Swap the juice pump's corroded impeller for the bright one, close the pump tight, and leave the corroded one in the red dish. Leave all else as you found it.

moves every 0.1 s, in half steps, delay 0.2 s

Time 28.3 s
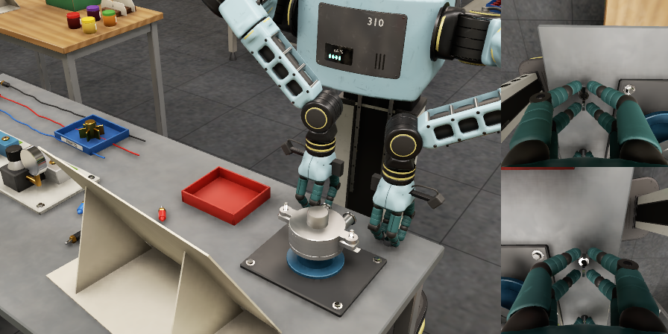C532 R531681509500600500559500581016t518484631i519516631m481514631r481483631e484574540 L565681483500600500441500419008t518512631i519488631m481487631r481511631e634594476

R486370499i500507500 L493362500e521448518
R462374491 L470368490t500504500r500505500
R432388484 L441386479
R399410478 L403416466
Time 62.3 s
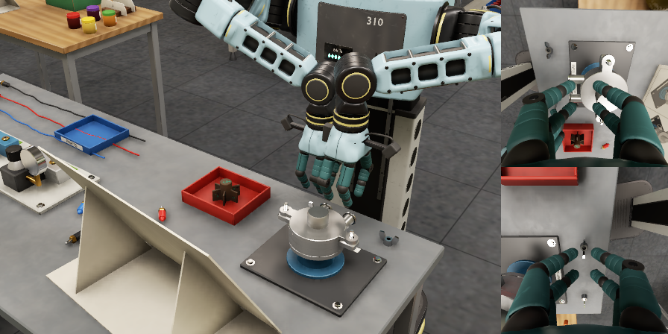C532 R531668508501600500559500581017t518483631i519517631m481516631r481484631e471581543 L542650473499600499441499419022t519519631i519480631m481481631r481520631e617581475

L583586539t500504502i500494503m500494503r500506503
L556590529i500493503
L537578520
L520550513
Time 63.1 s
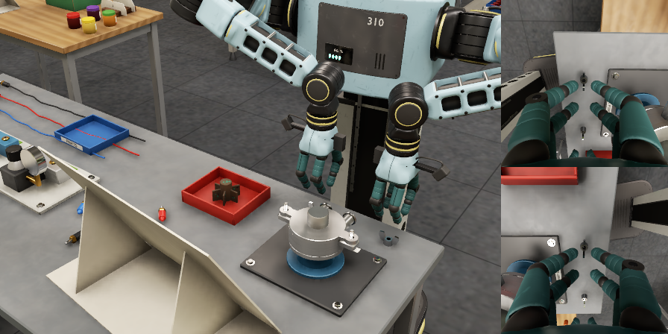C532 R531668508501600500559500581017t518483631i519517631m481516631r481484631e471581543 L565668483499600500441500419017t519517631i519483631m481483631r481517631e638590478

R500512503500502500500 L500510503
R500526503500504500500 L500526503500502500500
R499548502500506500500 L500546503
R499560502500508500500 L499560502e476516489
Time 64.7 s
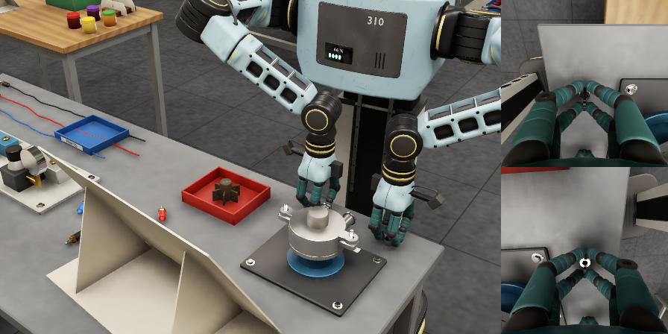C532 R531683508500600501563499577002t518493631i519511631m481509631r481491631e473589539 L565683483500600500440500420000t519508631i519492632m481492631r481508631e633595476

R500492503t500529480i500459467m500461467r500540467 L499492502m500538468
R500478503500498500500m500462468r500538468 L499480502r500462468
R497452500500488500500t500527481r500537469 L497454500500492500500
R495422496500472500500 L495426496500478500500
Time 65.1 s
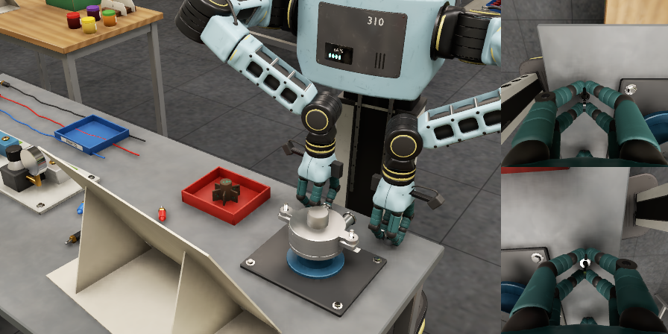C532 R531682508500600501563499578000t518496630i519509630m481507630r481493630e473588540 L565682483499600500440500420000t519507630i519494631m481493630r481507630e634594476

R491392488498450499500 L490396493500458500500
R488372483500428500500 L485376486498438499500
R478372469500406500500 L473372475501418498500e493450510
R469386452500390500500 L460384460501400498500e475446504
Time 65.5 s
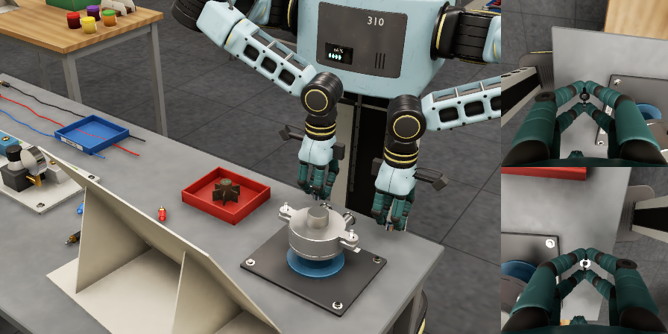C532 R530668507501600500544500590000t518496630i519509630m481507630r481494630e470582544 L564668482499600500456499410000t519507630i519494631m481493630r481507630e637590478

R457412431500374500500 L443408443501384498500
R447438411500364500500 L424434424500370500500
R439464400499360502500 L416462412500366500500
R437486396499362502500 L414484408500368500500
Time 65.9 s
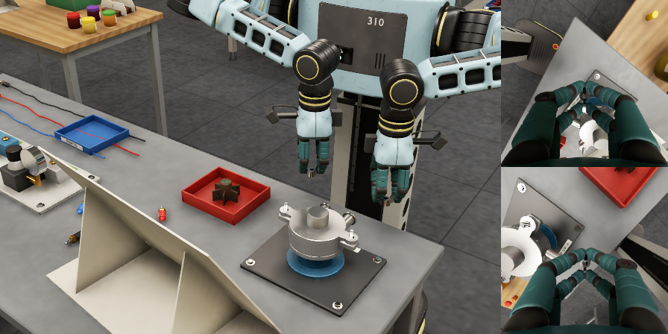C532 R525653499500600501490500599000t518496630i519509630m481507630r481494630e468580546 L558653475500600500506500400000t519507630i519494631m481493630r481507630e634583478

R444504408499380502500 L425500420499388502500
R455514429497408500500 L442512440497416500500t499474483m500538468
R472518457497440500500 L465516464497448500500
R484516481 L482516484497472500500
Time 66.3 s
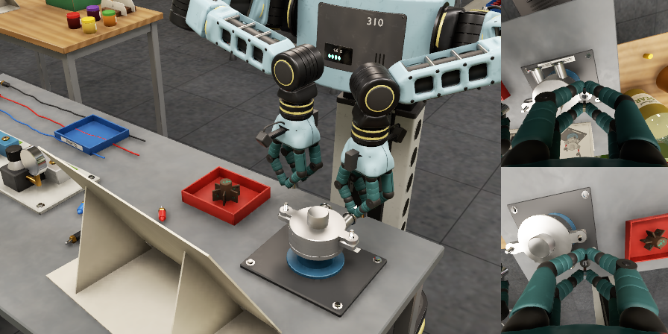C532 R516650482500600501426499567000t518496630i519509630m481507630r481494630e469585543 L544650460501600501569500428000t519507630i519494631m481493630r481507630e619581476

R494512495 L494512495
hold
L500502503499500502500
hold
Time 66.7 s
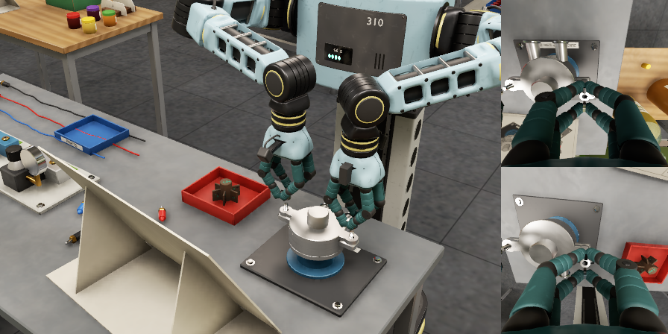C532 R513653478500600500414500552000t518496630i519509630m481507630r481494630e470588541 L541653457501600500580499441000t518507630i519494631m481493630r481506630e614582475

hold
hold
R500500500 L500500503
R500502500 L500504503
R500508500 L500508503
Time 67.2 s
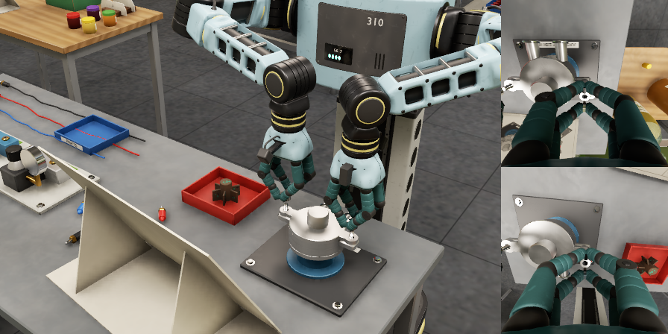C532 R513653478500600500414500552000t518496630i519509630m481507630r481494630e470589541 L541653457500600500580500441000t518507630i519494631m481493630r481506630e614582475

R500512500t500526482 L500514503
R500518500 L500518503
R502520501 L500520503
R500520503 L500518503
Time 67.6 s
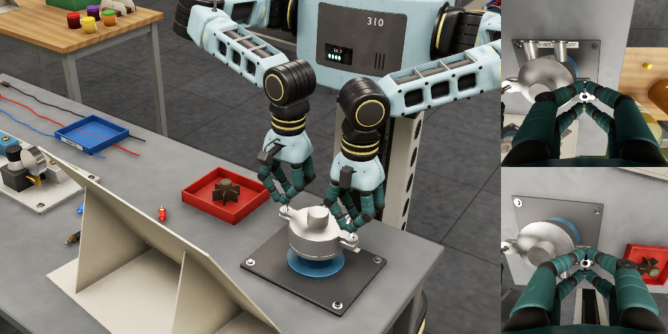C532 R513655478500600500414500552000t518496630i519509630m481507630r481494630e471590541 L541655457500600500580500440000t518507630i519494631m481493630r481506630e614583475

R500516503500508500500e504500498 L500514503500508500500
R500510503500548500500 L500510503500550500500e496504499
R500502503500596500500 L500504503500598500500
R499502502500634500500 L499502502500636500500
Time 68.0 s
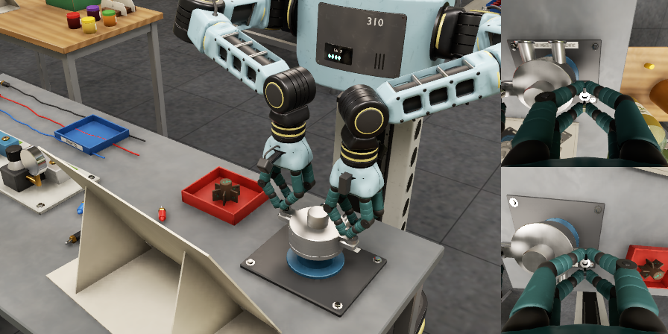C532 R513658478500600500416500554000t518496630i519509630m481507630r481494630e471591541 L541658457500600500579500439000t518507630i519494631m481493630r481507630e613584474

R500502503501652498500 L499502502500654500500
R500502503500658497500 L499502502500660500500
R500502503500660497500 L499502502500662500500
R500502503500660500500 L499502502500662500500e500512497
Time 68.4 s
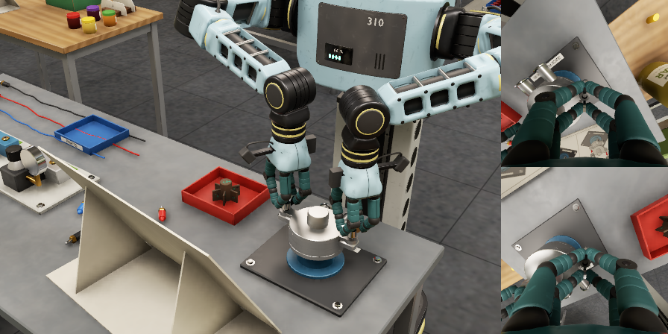C532 R513658478500600500471500596000t518496630i519509630m481507630r481494630e472589541 L541658457500600500519500402000t518507630i519494631m481494630r481507630e614585474

R502502504501660498500 L499502502499662502500
R502502504501660498500e510478500 L499502502499662502500
R502502504498660499500 L499502502499662502500
R502502504500660500500 L499502502499660502500t501474484i500539466
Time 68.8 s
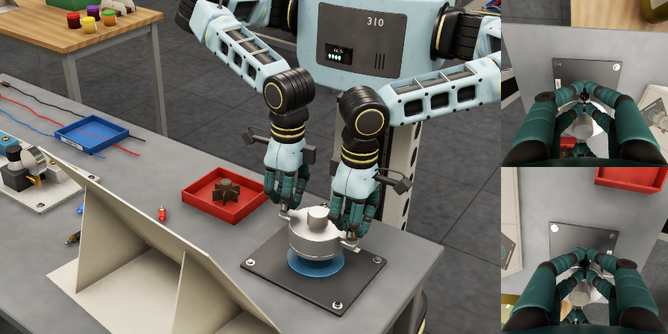C532 R513658478500600500565500576000t518495630i519508630m481507630r481493630e473585541 L541658457500600500427500432000t518507630i519494631m481493630r481507630e615588473

R502502504500660500500 L499502502499660502500
R503502502498660499500 L499502502500662500500
R503500502498650499500 L499502502500654500500e494510498
R503496502498610499500 L499496502500612500500
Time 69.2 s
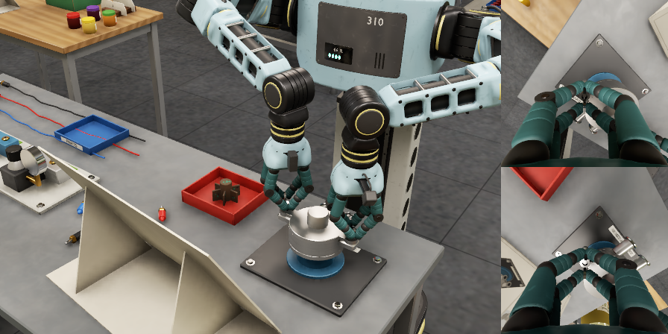C532 R513658478500600500600500496000t518495630i519508630m481507630r481493630e474581541 L541658457500600500401500514000t519507630i519494631m481493630r481507630e615590473

R503490502 L499492502
L499490502
L499490502499508502500
R503490502
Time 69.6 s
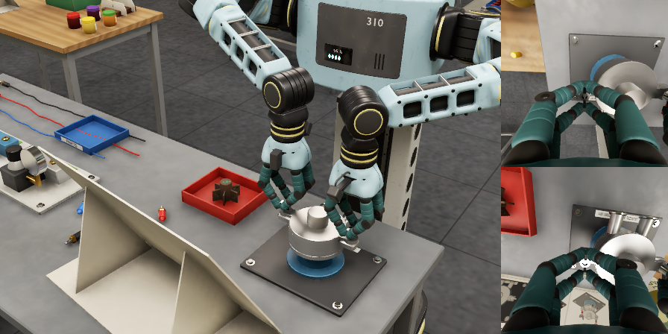C532 R513658478500600500587500451000t518495630i519508630m481507630r481493630e475580541 L541658457500600500419500558000t519507630i519494631m481493630r481507630e615591473

hold
hold
R503474502t500514492i500477487m500478487r500522487 L499474502t500486493i500523486m500522487r500478487
R503458502497496500500t501500500i500499500m500499500r500501500 L499460502502496501500t500499500i500500501m500501500r500499500
R509456502493478502500t500498500i500502500m500502500r500498500 L500456503507476498500t500502500i500498500m500498500r500502500
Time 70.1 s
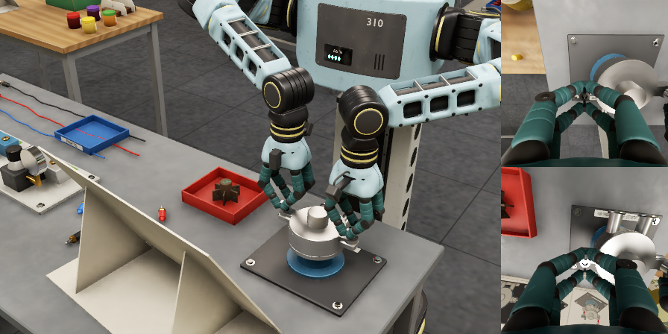C532 R513658478500600500587500450000t518495630i519508630m481507630r481493630e475579541 L541658457500600500420500560000t519507630i519494631m481493630r481507630e615590473

R515458504484454505500t500497500i500504500m500504500r500497500 L504458505512450494500t500504499i500496499m500496499r500504499
R522482507475422507500t500488500i500511500m500511500r500490500 L510482510522416491500t500511500i500488499m500489500r500511500
R525492503468398506500t500482501i500516501m500517501r500483501 L510494507532392491500t500516501i500482500m500483500r500517500
R526494502463382503500t500484500r500485500 L511496506536376495500t500514501e513508500
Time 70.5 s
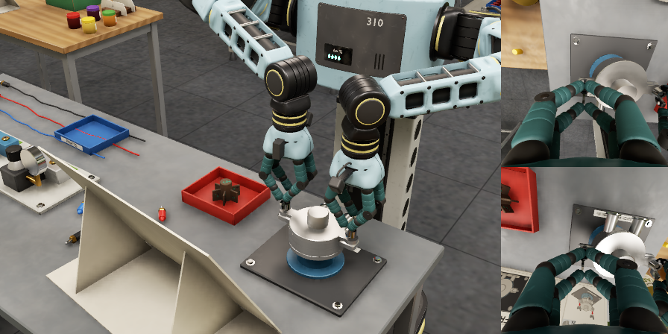C532 R514652478499600497591500459000t519493630i519510630m481508630r481492630e475576543 L541652457501600503414499551001t519509630i519492631m481492630r481508631e615589473

R528492506462376497500t500490500m500510500r500490500 L513492510539370501500m500490500r500510500e534506501
R530490507461374489500t500496500i500504500m500505500 L516490512537368507500t499504500
R527492507465378484500r500498500 L519492514535370513500
R522500504470394480500 L516500512531384515500
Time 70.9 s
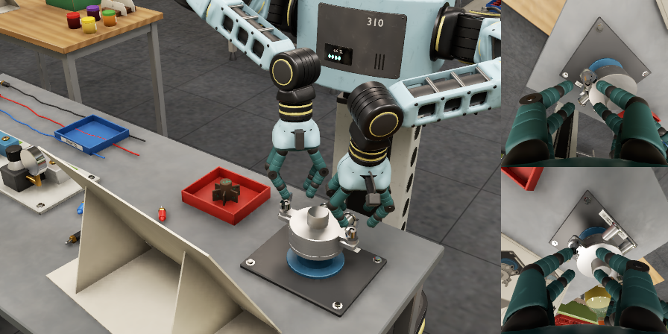C532 R519651478507597477596499527034t519475631i519525631m481524631r481476631e466577548 L543651459494597523402498480034t519525631i519475631m481476631r481525631e620590473

R516510499478414483500 L513508510524404518500
R510520500487444488500 L507518508516438512500
R500526500 L502524504507468508500
R480520493 L481520496503488502500
